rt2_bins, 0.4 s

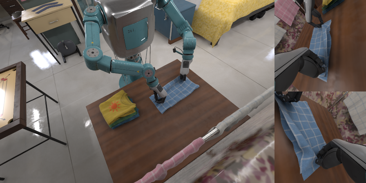R 602 -141 739, -10 -21 -97, 90 40 -18, 0, tips 16 43 123, 22 55 125, 5 52 124. L 554 110 741, -5 18 -98, -69 70 17, 0, tips 15 -43 122, 22 -56 125, 5 -55 124. Base. Camera 939 -397 1430, -55 22 -81, 51 85 -12

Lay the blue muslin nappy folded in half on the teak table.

0 127 128 125 167 107 129 255 128 128 128 128 128 128 128 128 128 128 128 124 93 115 127 255 128 128 128 128 128 128 128 128 128 128 128 128
